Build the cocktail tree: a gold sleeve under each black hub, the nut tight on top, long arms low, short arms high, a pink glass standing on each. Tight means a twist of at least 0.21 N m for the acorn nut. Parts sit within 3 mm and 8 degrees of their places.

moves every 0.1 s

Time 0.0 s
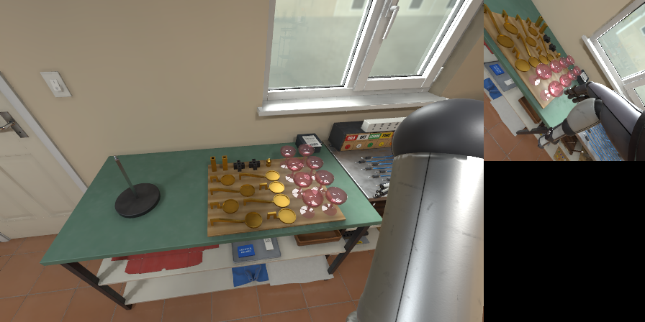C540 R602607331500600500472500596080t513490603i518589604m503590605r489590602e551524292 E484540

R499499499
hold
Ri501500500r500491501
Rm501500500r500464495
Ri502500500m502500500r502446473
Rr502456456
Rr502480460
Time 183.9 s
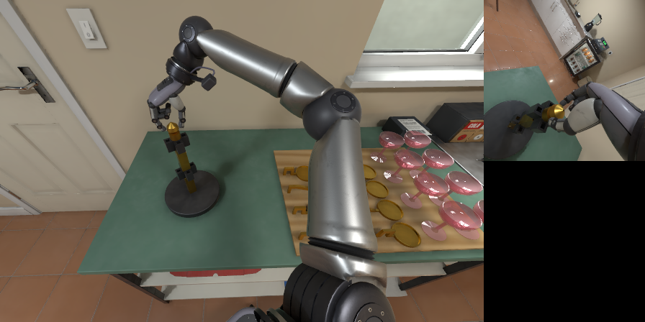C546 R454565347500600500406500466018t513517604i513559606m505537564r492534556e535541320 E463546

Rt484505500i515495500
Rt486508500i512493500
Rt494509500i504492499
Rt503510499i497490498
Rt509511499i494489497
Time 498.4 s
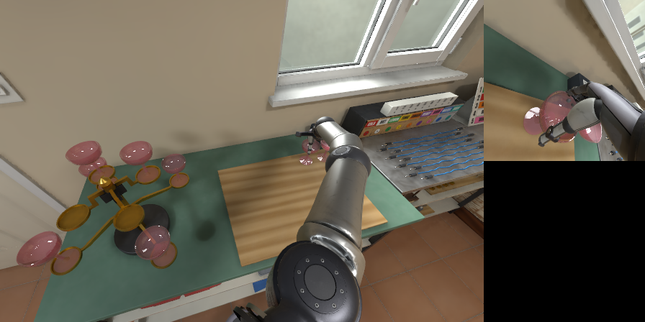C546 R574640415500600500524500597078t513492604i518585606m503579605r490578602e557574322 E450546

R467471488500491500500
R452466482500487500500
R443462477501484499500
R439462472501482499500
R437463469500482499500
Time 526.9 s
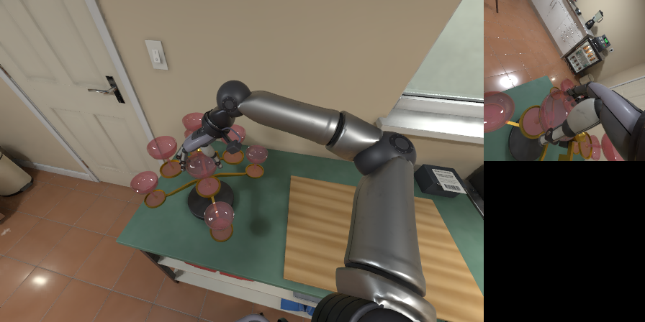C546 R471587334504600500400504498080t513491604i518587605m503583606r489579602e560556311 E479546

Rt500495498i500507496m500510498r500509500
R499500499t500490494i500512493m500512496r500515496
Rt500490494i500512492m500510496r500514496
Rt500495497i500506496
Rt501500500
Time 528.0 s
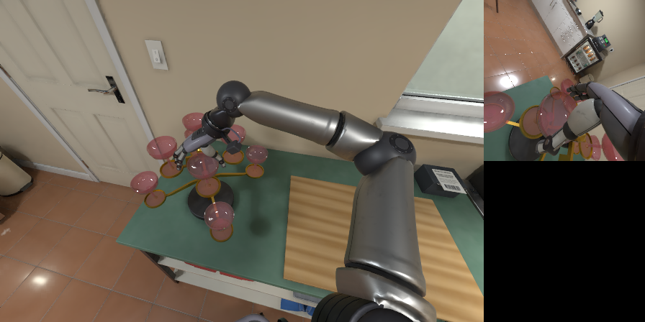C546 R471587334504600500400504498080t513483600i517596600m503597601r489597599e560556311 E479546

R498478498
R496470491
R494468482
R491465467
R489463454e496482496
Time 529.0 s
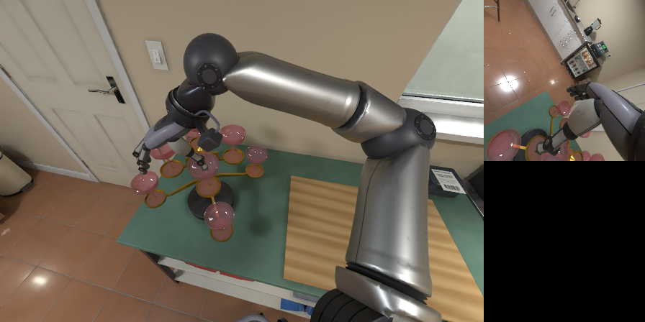C546 R465562309504600500400504498080t513483599i517596600m503597601r489597599e556542308 E479546

hold
hold
hold
hold
hold
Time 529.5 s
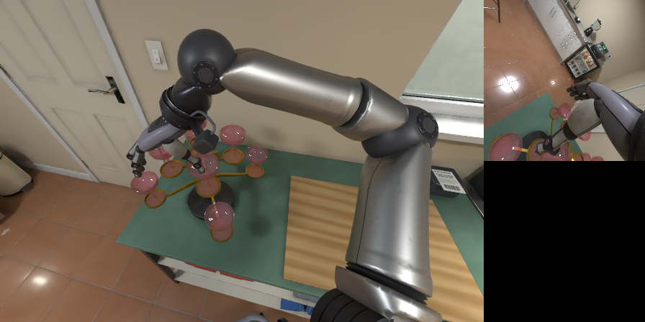C546 R465561307504600500400504498080t513483599i517596600m503597601r489597599e556541308 E479546

hold
hold
hold
hold
hold
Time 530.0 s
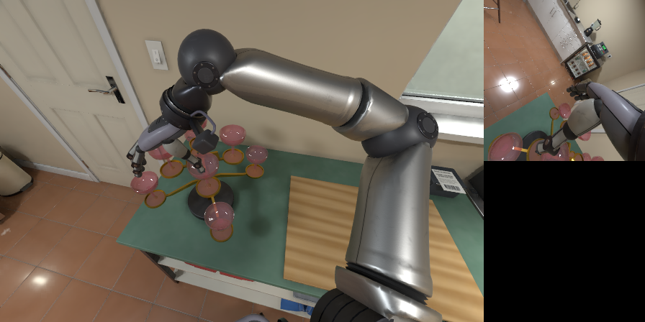C546 R465561307504600500400504498080t513483599i517596600m503597601r489597599e556541308 E479546

done
